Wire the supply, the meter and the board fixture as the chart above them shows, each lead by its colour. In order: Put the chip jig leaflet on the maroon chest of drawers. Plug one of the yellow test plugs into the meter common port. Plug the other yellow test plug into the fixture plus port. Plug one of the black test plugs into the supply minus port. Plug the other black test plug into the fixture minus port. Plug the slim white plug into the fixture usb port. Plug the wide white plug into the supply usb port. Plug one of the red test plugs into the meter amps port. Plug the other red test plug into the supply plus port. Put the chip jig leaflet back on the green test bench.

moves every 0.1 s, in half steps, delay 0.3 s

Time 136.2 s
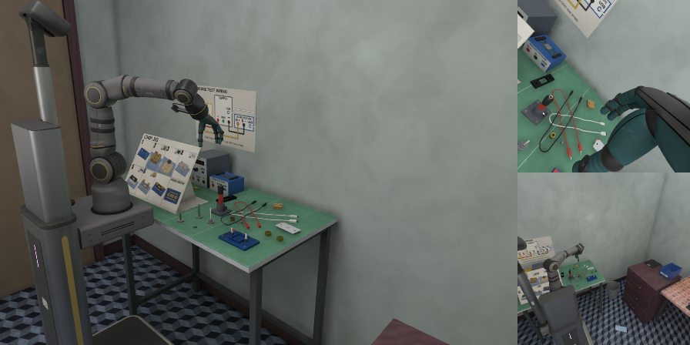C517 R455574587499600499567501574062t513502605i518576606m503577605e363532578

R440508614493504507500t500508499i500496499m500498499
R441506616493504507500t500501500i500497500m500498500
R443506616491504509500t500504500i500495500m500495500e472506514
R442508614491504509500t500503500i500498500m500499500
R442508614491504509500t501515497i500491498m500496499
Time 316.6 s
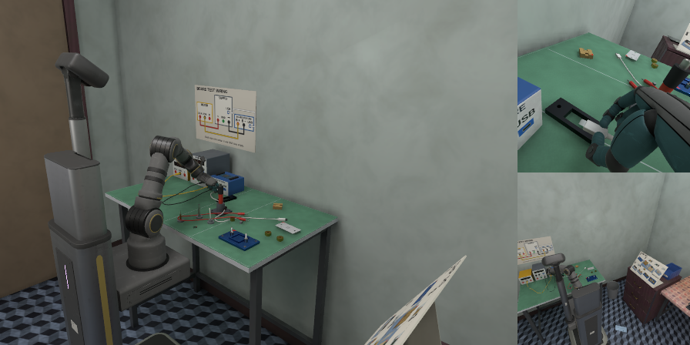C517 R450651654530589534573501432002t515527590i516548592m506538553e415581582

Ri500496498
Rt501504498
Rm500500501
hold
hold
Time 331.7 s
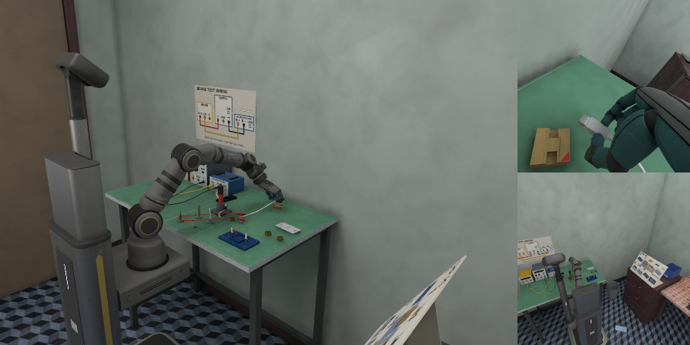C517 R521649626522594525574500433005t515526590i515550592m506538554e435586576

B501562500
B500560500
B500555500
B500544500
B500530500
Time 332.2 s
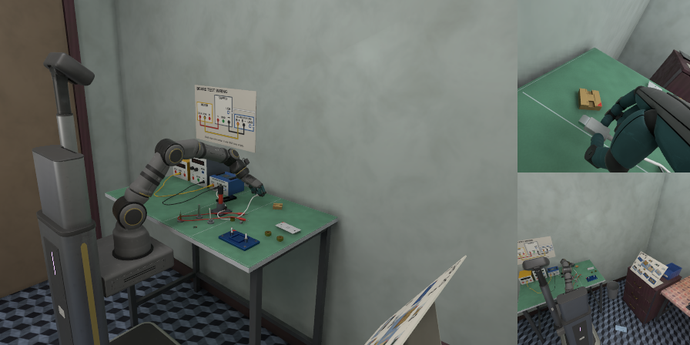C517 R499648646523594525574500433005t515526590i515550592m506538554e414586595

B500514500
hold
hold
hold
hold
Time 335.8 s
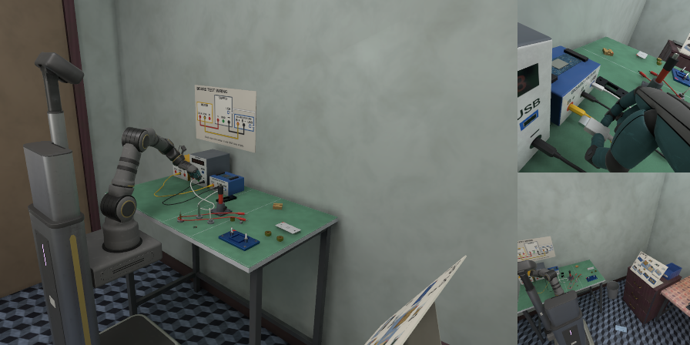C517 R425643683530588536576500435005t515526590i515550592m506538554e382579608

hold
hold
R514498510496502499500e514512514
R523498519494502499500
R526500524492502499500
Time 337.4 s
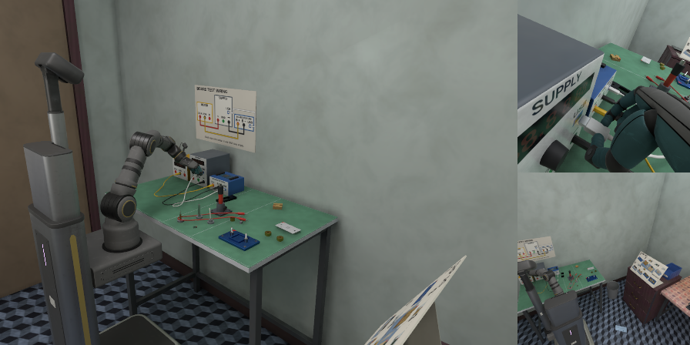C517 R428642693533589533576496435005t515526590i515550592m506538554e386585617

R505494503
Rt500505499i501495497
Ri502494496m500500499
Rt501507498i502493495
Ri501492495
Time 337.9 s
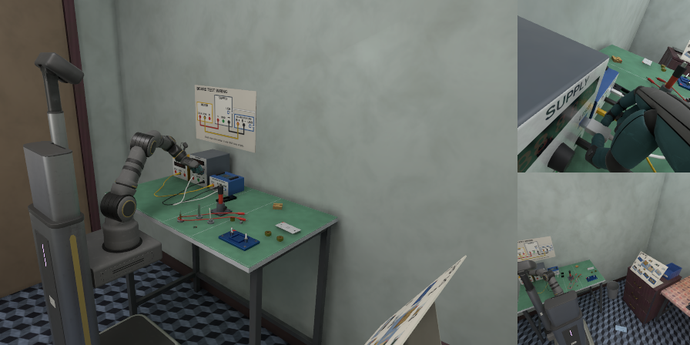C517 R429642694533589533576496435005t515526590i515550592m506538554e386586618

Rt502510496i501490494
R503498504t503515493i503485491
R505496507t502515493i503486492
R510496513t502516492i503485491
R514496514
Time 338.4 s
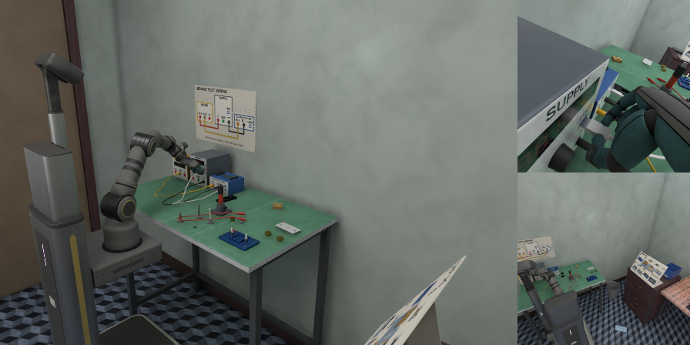C517 R429642694533589533576496435005t515526590i515550591m506538553e386586618

R515498516t503516492
R515500516500500500500i503484490
hold
R509500509
hold
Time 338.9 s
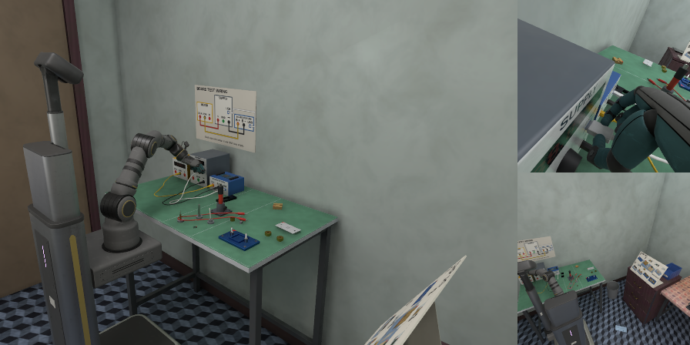C517 R430641696533589532576496435005t513526590i516550592m506538553e386588620

hold
R505500503
R502500502
R502500500
R500500498
hold
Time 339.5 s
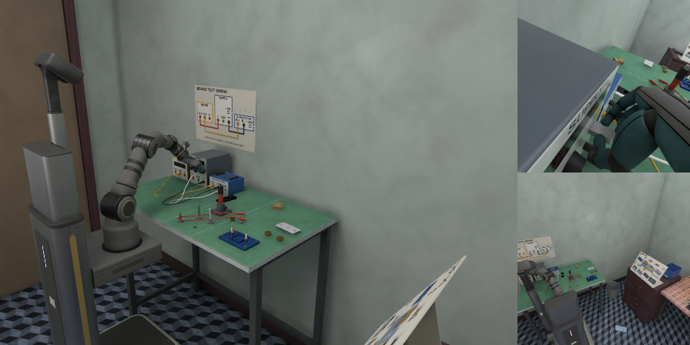C517 R431641696533589532576496435005t513526590i515550592m506538553e387588620

R500498498
hold
hold
Rt504515493i503486492
Rt503512494i502489493
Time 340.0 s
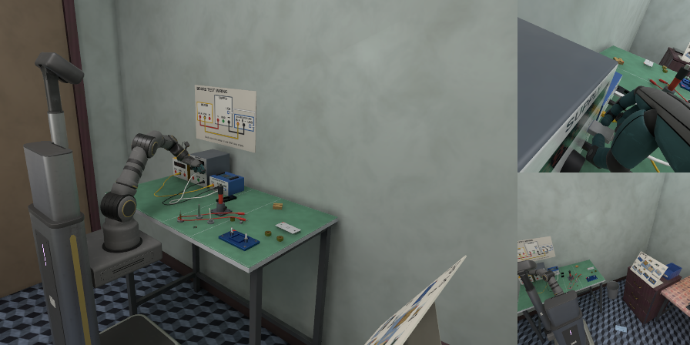C517 R430641696533589532576496435005t514526591i515550592m506538553e386587619

Rt501504498i501496498
Rt500499500i500501500
Rt500498500
Rt500498500i500502500
Rt500497500i500502500
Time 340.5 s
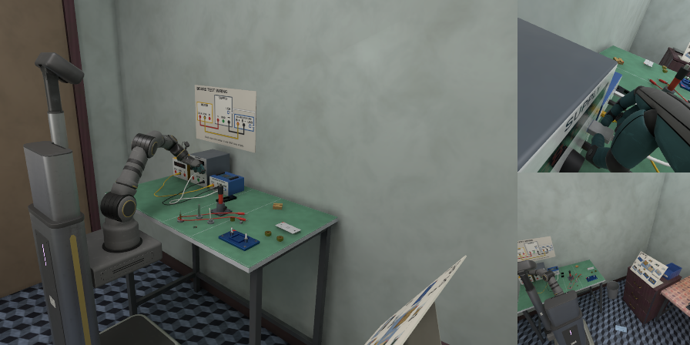C517 R430641696533589532576496435006t514526591i515551592m506538553e386587619

hold
Rt500499500
Rt500501500i500502500m500499504
Rm500500505
Rm500500505
Rm500500505
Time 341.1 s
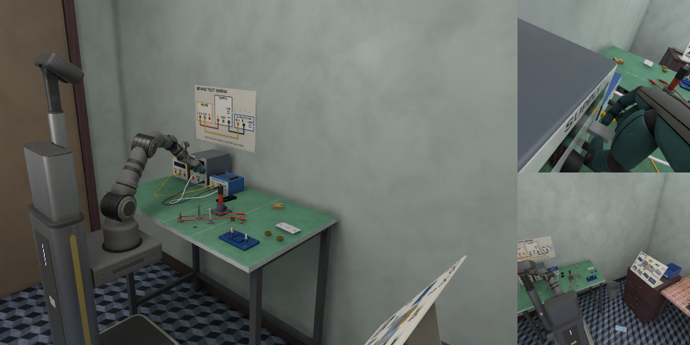C517 R430641696533589532576496435010t514523591i515554592m506537554e386588619

Rm500500504
Rm500500504
R500496498i500499499
R496478488t501501500i500499500
R492454475
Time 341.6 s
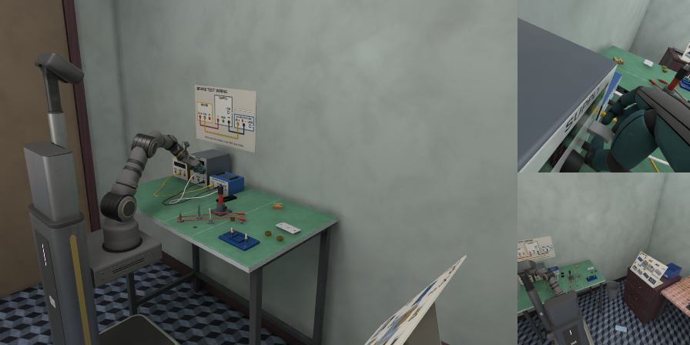C517 R430641696533589532576496435010t514523591i515555592m506537561e386588619

R501428455498504502500t500501500
R517414437498508502500
R536416418497512505500
R549430406497516505500
R557448396495520507500
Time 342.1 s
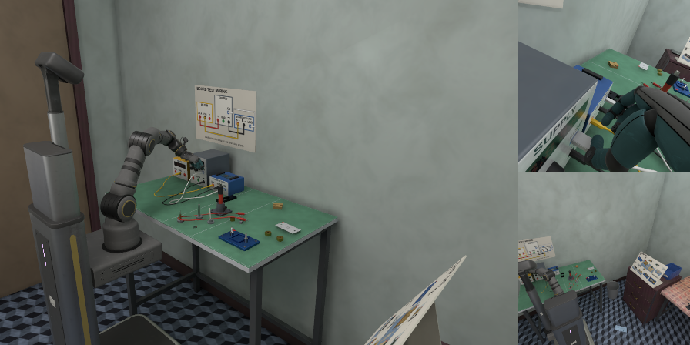C517 R430631690533589532575496434009t514524591i515554592m506537562e385583613

R561464392493524507500
R562476388493526509500
R562484386493528509500
R564490385494532511500
R564494385494534511500
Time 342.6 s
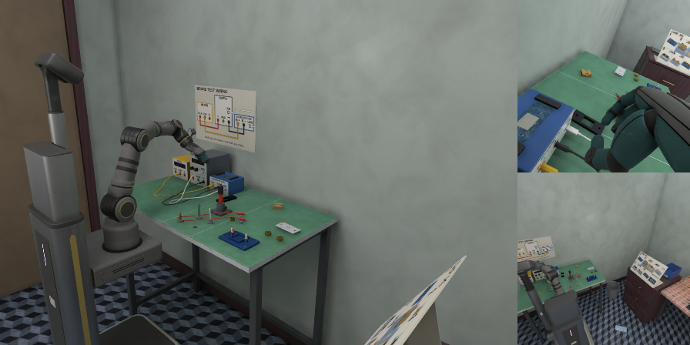C517 R442620667533592524564497423008t514524591i515554592m506537562e383576601

R562498388494534513500
R562502386496534511500
R562506386496534513500
R564512385496534513500
R564520387496534513500
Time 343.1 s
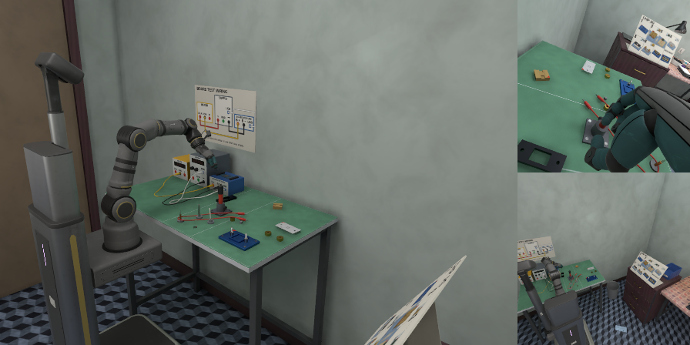C517 R455619642529595513544498410008t514524591i515554592m506537562e383574594

R562532390498532510500
R557548396498530510500
R552564403500526510500
R546584418499522508500
R540598431499520506500e542516498
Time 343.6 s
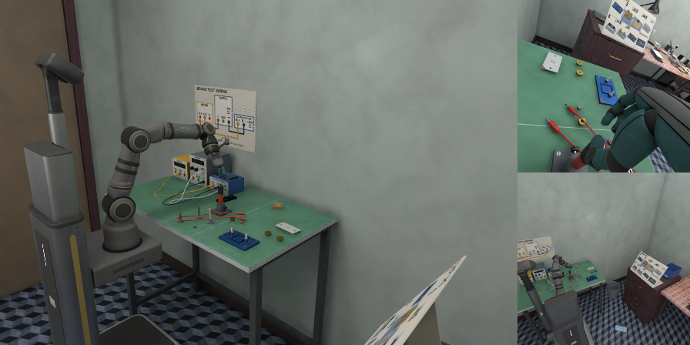C517 R468624618522597504521499402008t514524591i515554592m506537562e388575593

R534606444499514504500
R530602455501510504500
R526584470500506502500
R522562483
R515536494
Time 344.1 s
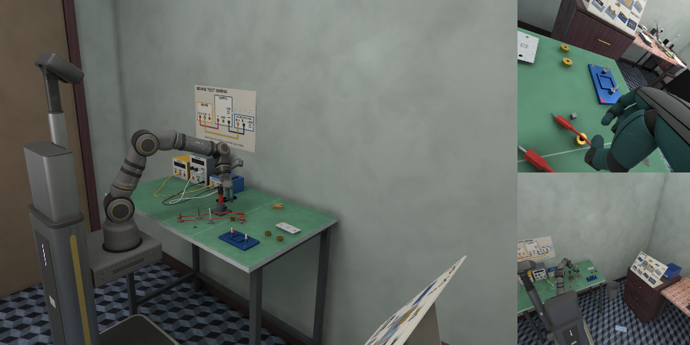C517 R477645603517598501507500400008t514524591i515554592m506537562e397579593

hold
hold
hold
hold
hold
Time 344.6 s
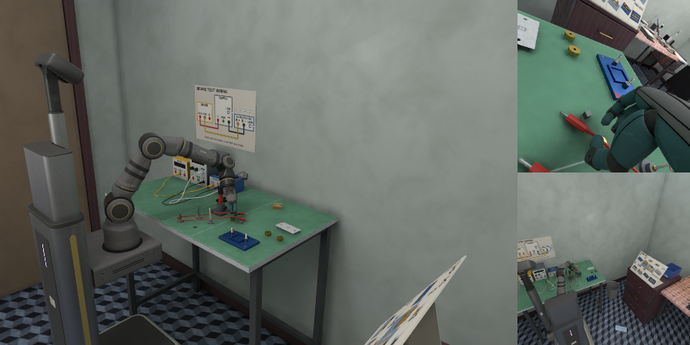C517 R480653600517599501506500400008t514524591i515554592m506537562e401581594

hold
R498500502
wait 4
R518510497500508500500
R534520497500516500500
R538530496500518500500
R526530498500514500500
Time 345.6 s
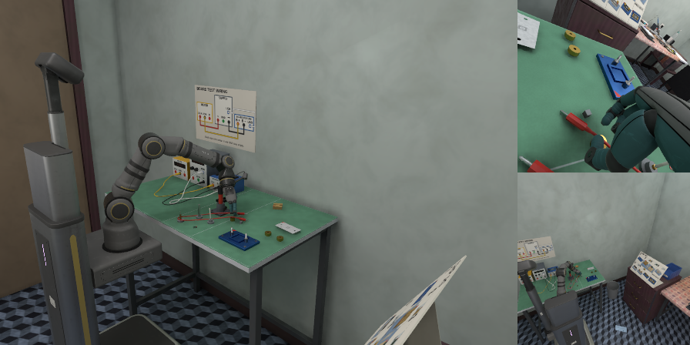C517 R480653601517599501506500400008t514524591i515554592m506537562e402581594

R512524498
R506518499
hold
hold
R502508502i499501501
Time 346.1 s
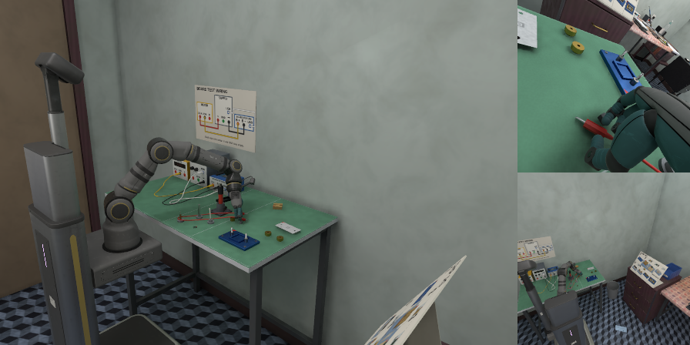C517 R485658600517599499496500400008t514524591i515554591m506537562e408587597

hold
Ri499502502
hold
R503504506
R501502510
R501504510i499502502
R501508508
hold
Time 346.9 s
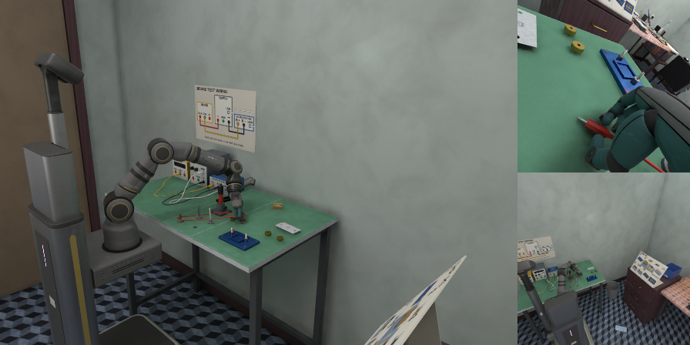C517 R485658600517598499495499400009t514525591i514555592m506537562e409587597

hold
R500502502i500499501
R501498504
R501498508
R501498510i500498500
R502500512i500499499
R501502510
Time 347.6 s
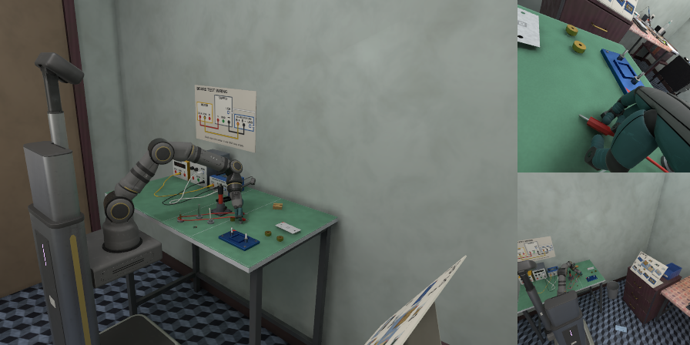C517 R486658601517599499496500400009t514524591i514555593m506537562e409587597

R501506508i500500499
R501508504
hold
R500504500
hold
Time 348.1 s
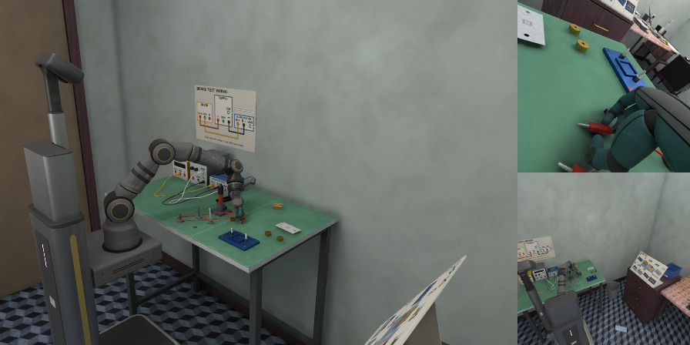C517 R486659603517599499496500400008t514525591i514554592m506537562e409588598

hold
hold
hold
R500500498
hold
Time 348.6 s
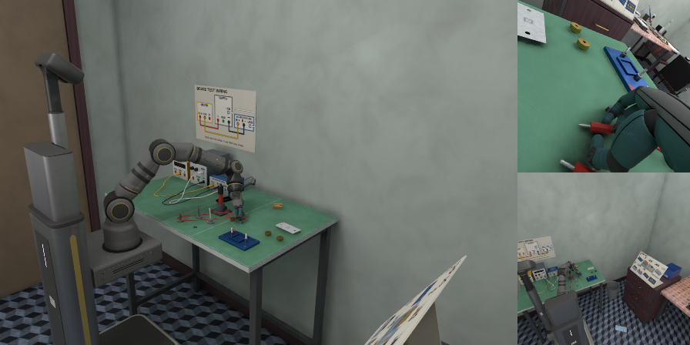C517 R486660603517599499496500400008t514525591i515554592m506537562e409588598

hold
hold
R497500496508482501500
R497500494514464502500
R497500490519450503500
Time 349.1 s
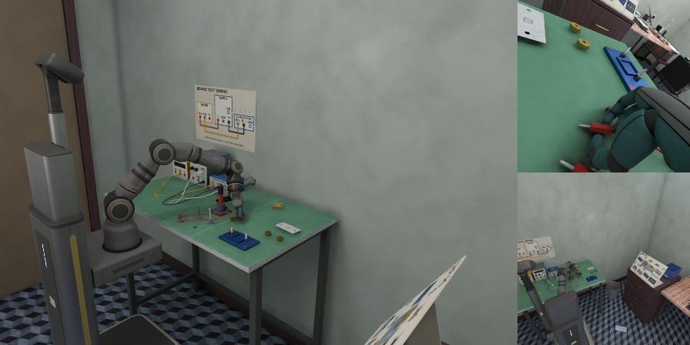C517 R486660603517599499496500400008t514525591i515554591m506537562e409588598

R499502490519450503500
R499502492513464504500i499503501
R499502494
Ri499505502
Ri499506502
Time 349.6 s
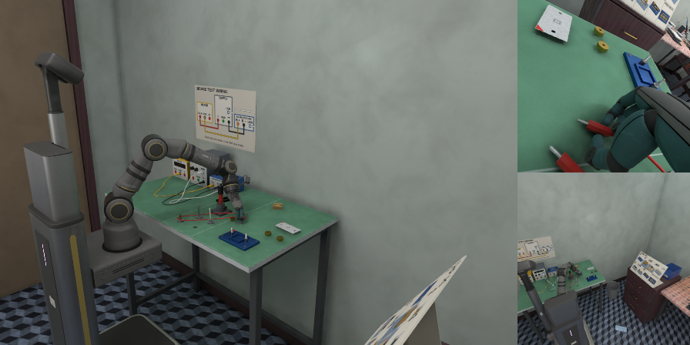C517 R485659603513598514525511404007t514525591i515551590m506537562e403582592

R501502496502500500500
Ri499507502
hold
Rt501503500i500501502
Rt500505500i500497501
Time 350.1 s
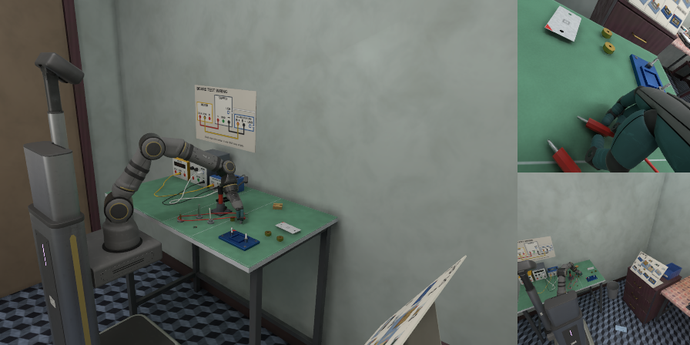C517 R484659603512598515528512405007t514525591i515552591m506537562e402581592

Rt500505500i500496501
R502504498t500504500i500496501
Rt500500499i500499499
Rt501505496i501494496m500500498
Rt501511493i502490493m500500497
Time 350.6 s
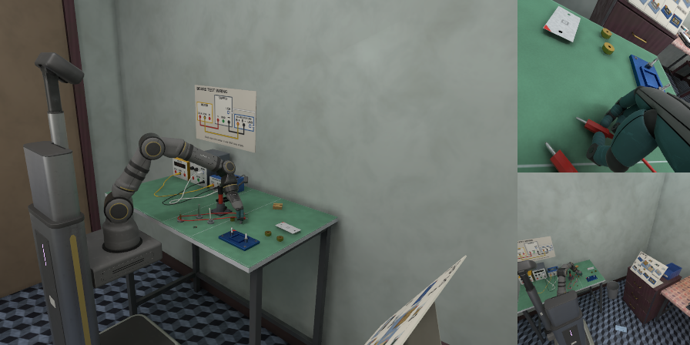C517 R485659602512598515528512405001t514529591i515548592m506537562e402581591

Rt501512493i502489493
Rt501513494i502489494m500500497
hold
Rt501509496i500492496m500500497
R502492500t501505498i499495498
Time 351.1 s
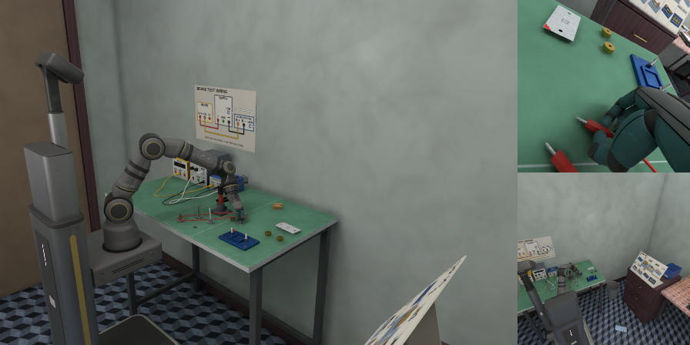C517 R485660602512598516527512405000t514530589i517547591m506537559e402581591

R502484500m500500497
R500472500
R500464500m500500498
R498456498i501494497m500500498
R497456496
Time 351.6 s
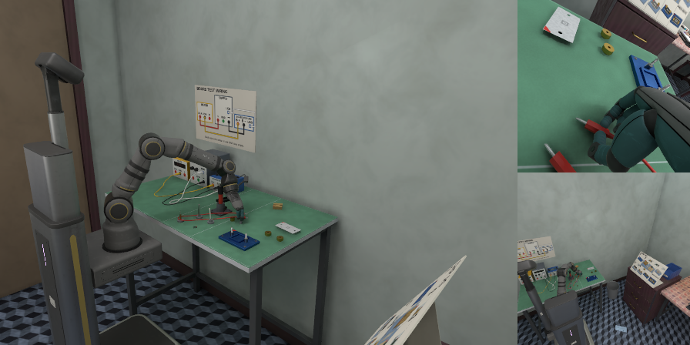C517 R485657602512598516527512405000t515530590i515547592m506537555e401581591

R497466496
hold
hold
hold
hold
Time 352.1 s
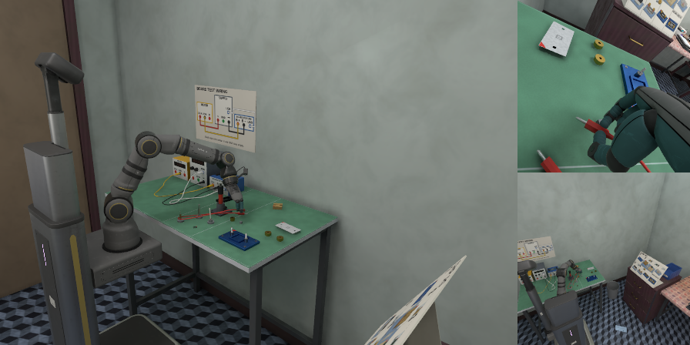C517 R484650602512598516527512405000t515530590i515547592m506537553e399579590

R486484504
R471466506
R451444509
R438432507
R430426504t501505498i501494496m500501499
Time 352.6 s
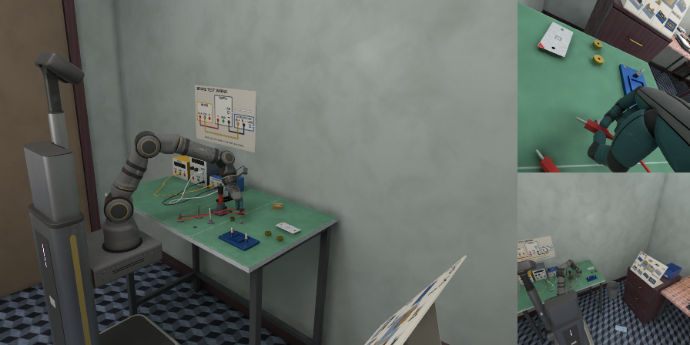C517 R482647602512598516528512405000t515530590i515547592m506537553e397578590

R427426499500500500500t502507497i502492495
R426426493501498496500t502508496i502491494
R424428489502498490500t501510495i502490493
R423430485503496481500t501511495i502489493
R421432484505496477500t501512494i502488492
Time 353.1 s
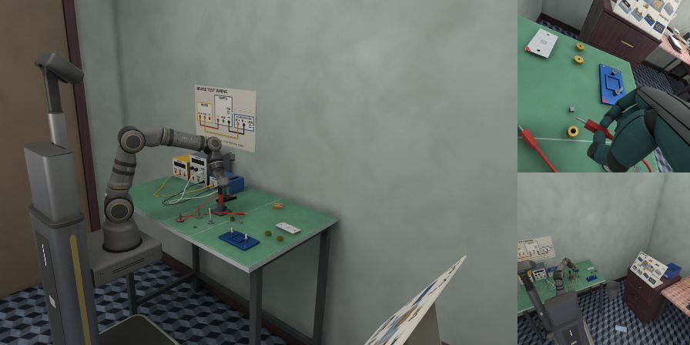C517 R468632603514598516528512405000t515530590i516547591m506538552e382573585

R420434478506494471500e374510456
R419436476507492469500
R421438471511490464500
R431446474511492466500
R455466483507494477500
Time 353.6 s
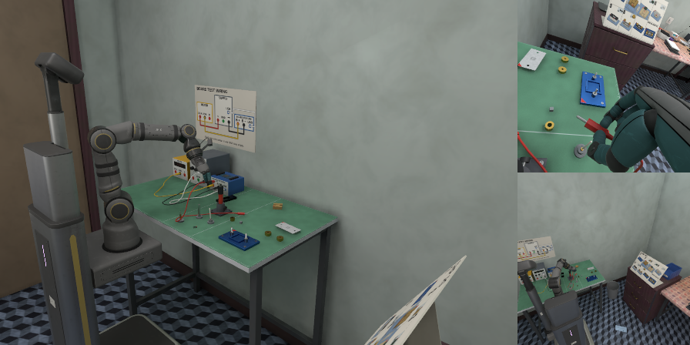C517 R451617599531593521534510407000t515530590i515547591m506538552e356573575

R481486493502498490500
hold
Rt501508496i502491494
Rt500504498i501494496
hold
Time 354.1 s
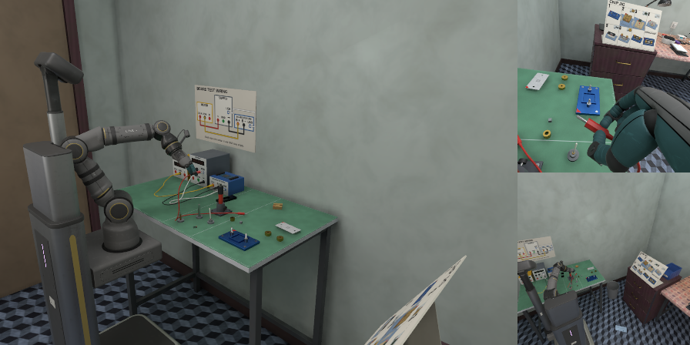C517 R442610595545585527540508409000t515530590i515547591m506538552e340580569

hold
hold
R504498501
hold
hold
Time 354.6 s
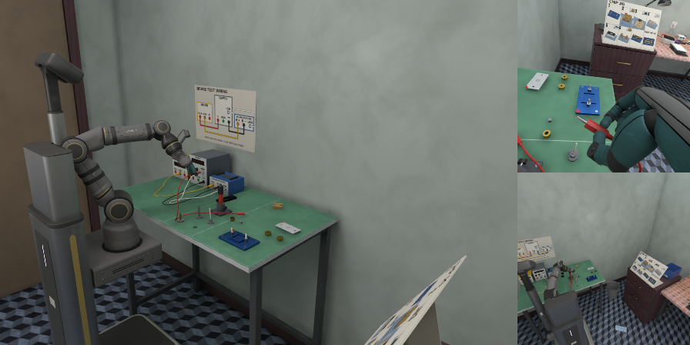C517 R442610595544585527539509408001t515529590i516547591m506538552e340580569

hold
R489482496495502507500
R474462490492504515500
R461438486487506522500
R455426484485506524500t501505498
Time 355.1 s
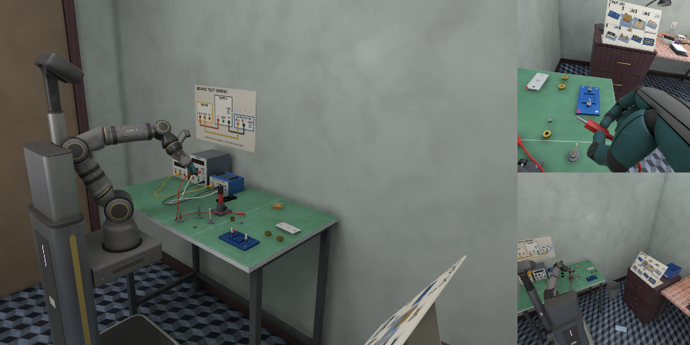C517 R442609595544586526539508408001t515529590i516547591m506538552e341579569

R459416486486506516500t501507497i502493495
R466410489491506505500t501508497i502491495
R477404493497504492500t501510496i502490494
R488402500501502482500t501511495i501489493
R499402506504500471500t502512494i501488492
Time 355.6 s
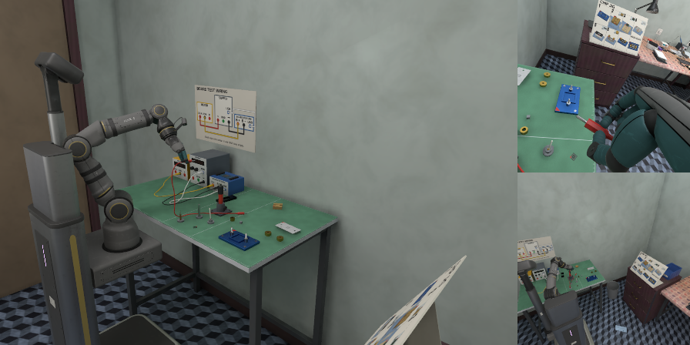C517 R432593592534593517534505406001t515529590i517547591m506538552e343578570

R510406511507498465500
R519410517510496460500
R527412520514496457500
R534416525516494455500
R538420527517492455500
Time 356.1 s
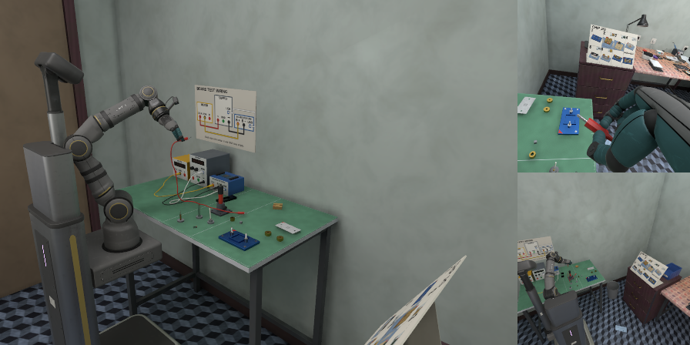C517 R432572593552583520535501406000t515530590i516547591m506538552e343578571

R543424528517490455500
R547426529517488455500
R551430531520486457500
R555434532520484459500
R560438533520478461500
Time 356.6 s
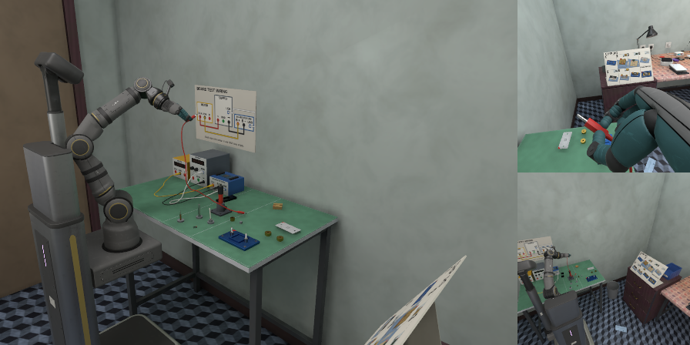C517 R441554599574559533540500409000t515530590i516547591m506538552e344577572

R562442535521476463500
R559450532520474469500
R553460526516478473500
R535476517512484484500
hold
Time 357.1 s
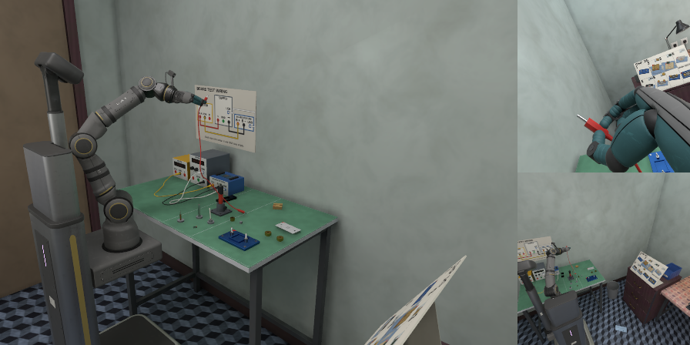C517 R453539607580530552554500416000t515530590i516547591m506538552e348576573

R507496503502498498500t501510495i502490493
R504500499500500498500t500506497i501493495
Rt500504498i501495496
hold
hold
